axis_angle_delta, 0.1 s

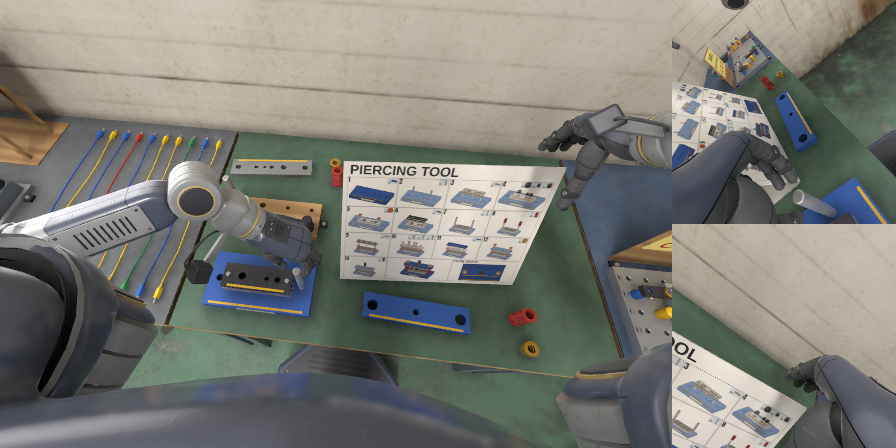R 432 -300 326, 0 0 -100, 100 0 0, 96, tips 15 -12 123, 21 106 124, 4 106 125, -13 107 122, -28 104 102. L 273 115 162, -2 -1 -100, 0 100 -1, 26, tips 14 -24 125, 25 -64 126, 6 -66 125, -10 -41 58, -22 -41 52. Base. Head 8 62. Camera 96 9 694, 46 7 -88, 14 -99 0

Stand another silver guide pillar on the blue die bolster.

right position: 0.0 0.0 0.0; thumb: 0.0 0.0 0.0
left position: 2.4 2.5 2.3; rotation: 0.05 0.04 1.00 1.3; gripper: 4.2; thumb: 0.1 0.5 0.0; index: -0.1 -1.2 0.0; middle: 0.0 -1.0 0.0; ring: 0.0 0.1 0.7; little: 0.0 0.1 0.4
base: 0.0 0.0 0.0
